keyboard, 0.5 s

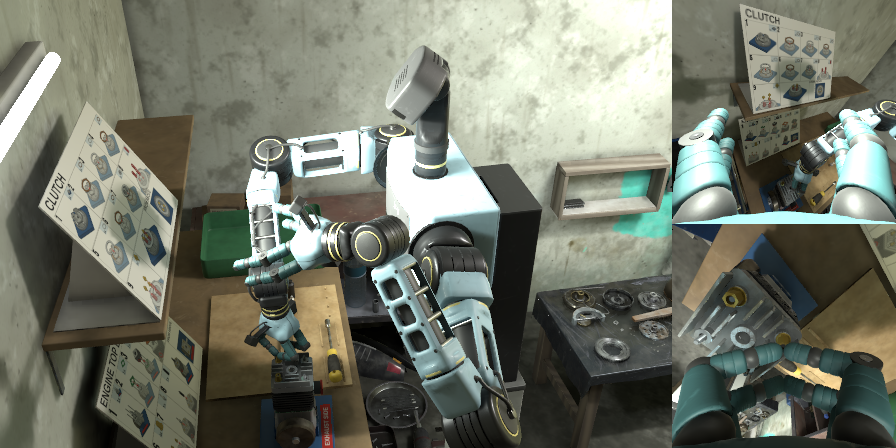R -148 1100 1150, 6 100 7, -78 0 63, 0, tips 19 -9 108, 19 8 108, -19 5 108, -19 -5 108. L -135 665 954, -82 32 47, 41 -23 88, 112, tips 19 66 131, 19 -66 131, -19 -66 131, -19 66 131. Base. Camera 1305, -2 55 83, 100 3 0

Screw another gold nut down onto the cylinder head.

R> e1 x1
